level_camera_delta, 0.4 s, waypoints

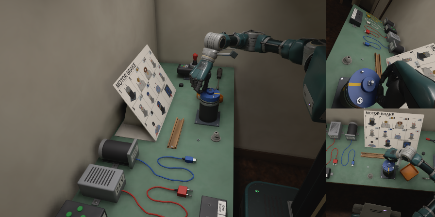R 149 542 846, 1 100 0, -66 1 -75, 0, tips 17 36 106, 19 57 108, 7 44 69, -10 41 61, -21 40 56. Base. Camera 682, -2 59 80, 100 4 0

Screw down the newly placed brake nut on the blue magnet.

R500500500500538501500t500499500i500501500m500500501r500500501l500500501 B500500500
